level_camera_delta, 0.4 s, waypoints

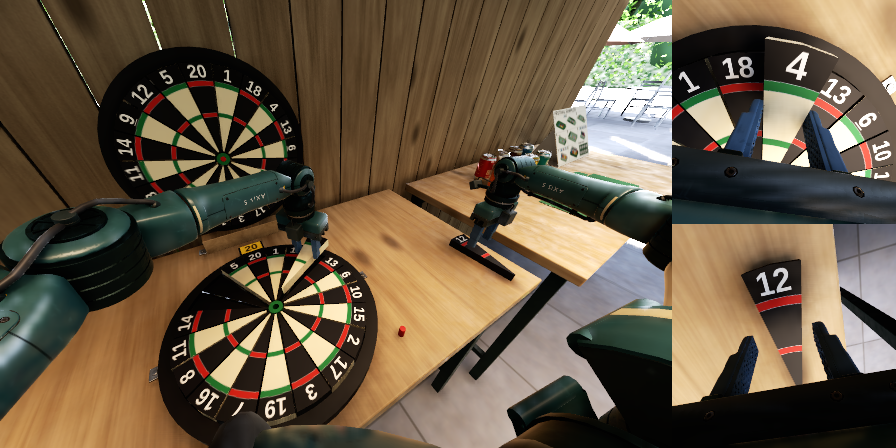R 415 412 499, 0 100 0, 89 0 46, 57. L -74 394 429, 4 100 8, 92 0 -40, 42. Base. Camera 1274, 0 58 81, 100 0 0

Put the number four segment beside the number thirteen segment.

R500526501500500500500 L496526491501500500494 B500500500
